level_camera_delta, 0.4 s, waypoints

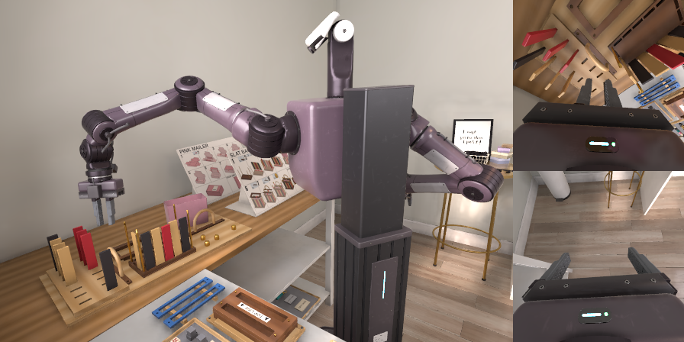R 608 547 1293, 40 73 55, 81 0 -59, 110. L -464 358 812, 0 99 -13, 100 0 -4, 24. Base. Camera 542, -2 27 96, 100 6 0

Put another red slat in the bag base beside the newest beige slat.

R500500500500500500500 L456503505479551506500 B500500500
